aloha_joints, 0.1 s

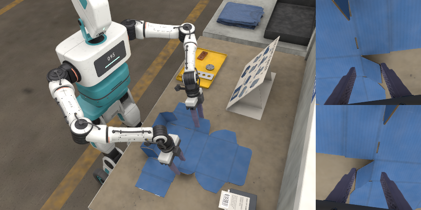R joints 84 28 -95 68 88 -64 29, 627 -141 63, 23 19 -96, -23 96 13, 60. L joints 86 34 -99 92 74 -68 76, 562 140 61, 29 -7 -96, -22 97 -13, 61. Torso joints 360. Base. Camera 1008 -686 1187, -45 52 -73, 80 60 -7
[1.510, 0.589, -1.728, 1.599, 1.286, -1.179, 1.327, 0.48, 1.474, 0.486, -1.657, 1.194, 1.530, -1.119, 0.503, 0.47, 0.360, 0.000, 0.000, 0.000]

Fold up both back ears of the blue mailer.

[1.500, 0.599, -1.686, 1.607, 1.319, -1.129, 1.272, 0.47, 1.461, 0.499, -1.606, 1.207, 1.592, -1.116, 0.443, 0.47, 0.360, 0.000, 0.000, 0.000]
